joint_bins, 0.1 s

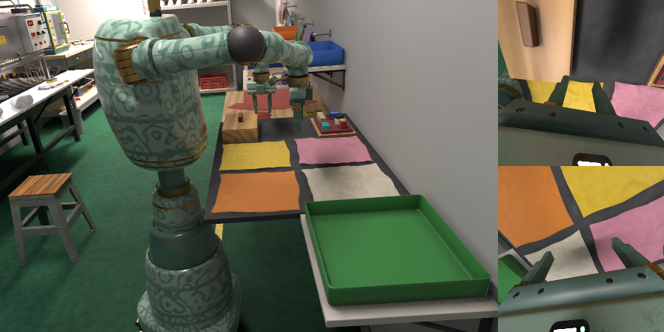R joints 102 17 -109 89 -106 88 -131, 472 -58 169, 0 0 -100, 9 100 0, 110. L joints 87 62 -101 130 105 -95 6, 335 251 121, 0 0 -100, 100 -4 0, 44. Torso joints 435. Base. Camera 449 -1276 583, -11 90 -42, 99 9 -7

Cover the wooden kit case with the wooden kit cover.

128 131 127 127 129 128 125 255 128 128 128 128 128 128 128 103 128 123 131 130
